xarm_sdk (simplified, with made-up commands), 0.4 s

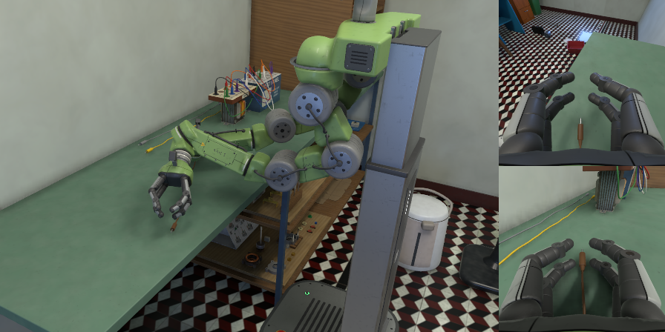R 637 -111 26, 43 -86 -29, -89 -45 0, 22, tips 18 -19 146, 18 19 147, -18 20 146, -18 -19 146. L 364 463 92, -31 82 -49, 94 35 0, 22, tips 18 19 146, 18 -19 147, -18 -19 146, -18 19 146. Base. Camera -298 1287 742, 41 -80 -44, -88 -47 3
right.set_servo_cartesian([637.1, -110.8, 26.2, 179.8, -73.2, -63.2])
right.set_gripper_position(149)
right.move_thumb(18.4, -19.3, 146.2)
right.move_index(18.4, 18.8, 146.6)
right.move_middle(-18.4, 19.8, 146.4)
right.move_ring(-18.4, -18.6, 146.2)
left.set_servo_cartesian([364.2, 462.9, 92.5, 179.7, -60.9, 111.0])
left.set_gripper_position(148)
left.move_thumb(18.2, 19.2, 146.3)
left.move_index(18.4, -18.8, 146.6)
left.move_middle(-18.4, -19.3, 146.4)
left.move_ring(-18.4, 18.8, 146.2)
base.move(0.0, 0.0, 0.0)

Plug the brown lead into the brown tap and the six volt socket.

right.set_servo_cartesian([636.6, -111.4, 22.6, 179.2, -72.9, -62.7])
right.set_gripper_position(65)
right.move_thumb(18.4, -12.9, 146.2)
right.move_index(18.4, 11.1, 146.6)
right.move_middle(-18.4, 14.8, 146.4)
right.move_ring(-18.4, -13.2, 146.6)
left.set_servo_cartesian([364.6, 462.9, 92.4, 179.9, -60.9, 110.9])
left.move_thumb(18.2, 18.7, 146.3)
left.move_index(18.4, -18.9, 146.6)
left.move_middle(-18.4, -18.9, 146.3)
left.move_ring(-18.4, 18.9, 146.2)
base.move(0.0, -0.1, 0.0)
